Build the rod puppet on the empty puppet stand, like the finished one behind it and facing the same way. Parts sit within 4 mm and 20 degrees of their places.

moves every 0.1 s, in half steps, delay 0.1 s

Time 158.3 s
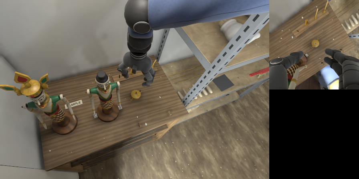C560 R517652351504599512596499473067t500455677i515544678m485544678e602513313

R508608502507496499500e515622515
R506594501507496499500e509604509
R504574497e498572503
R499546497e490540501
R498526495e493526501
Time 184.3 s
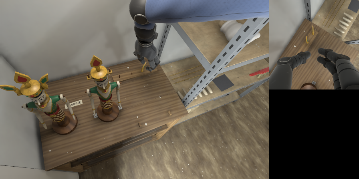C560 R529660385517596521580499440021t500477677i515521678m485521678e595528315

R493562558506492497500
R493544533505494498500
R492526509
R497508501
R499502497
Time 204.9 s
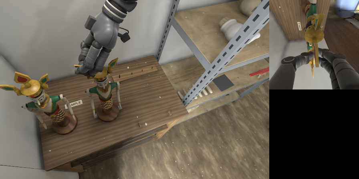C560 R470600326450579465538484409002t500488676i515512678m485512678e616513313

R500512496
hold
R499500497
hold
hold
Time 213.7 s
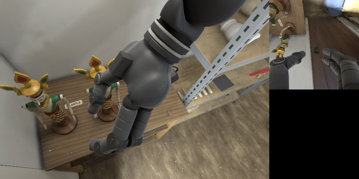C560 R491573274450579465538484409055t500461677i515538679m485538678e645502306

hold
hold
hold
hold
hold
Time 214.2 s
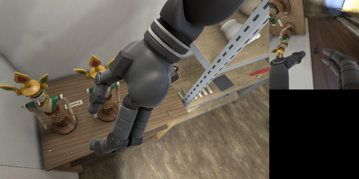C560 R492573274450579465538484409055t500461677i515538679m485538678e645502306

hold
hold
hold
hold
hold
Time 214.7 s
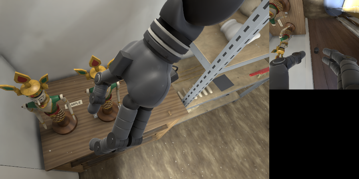C560 R492573274450579465538484409055t500461677i515538679m485538678e645502306

done
